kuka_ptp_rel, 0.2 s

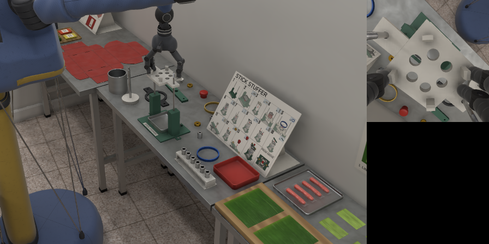R joints 111 43 -122 129 -66 1 37, 585 -208 288, 1 2 -100, -71 70 1, 105, tips 0 -66 177, 15 67 178, -15 57 178. Torso joints 816. Base. Camera -201 -2009 1330, 36 75 -56, 90 -43 1

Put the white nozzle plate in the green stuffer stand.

PTP_REL {A1 -2.28, A2 -0.50, A3 -1.14, A4 -0.79, A5 1.38, A6 -2.59, A7 -0.60}
GRIP(86.5)
SET_thumb({thumb_x 0.0, thumb_y 6.4, thumb_z -0.4})
SET_index({index_x 0.0, index_y -5.6, index_z 0.0})
SET_middle({middle_x 0.0, middle_y -5.4, middle_z 0.0})
SET_torso({t1 1.1})
